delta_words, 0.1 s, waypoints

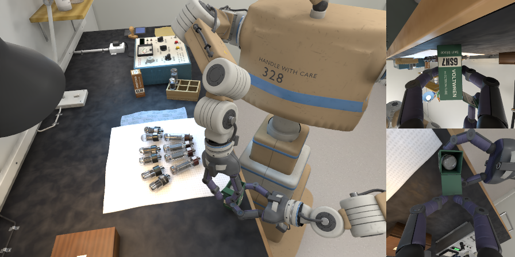R 65 544 338, 11 98 -18, 82 -19 -53, 9, tips 0 -13 146, 0 13 146. L 106 619 386, -79 34 51, -54 0 -84, 36, tips 0 26 146, 0 -27 146. Camera 1468, -1 68 73, 100 2 0

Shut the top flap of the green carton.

R right 8 up 12 away 13 tipaway 0 close 1t500500500i500501501 L down 2 away 1 tipaway 0 close 14t500495499i500507498
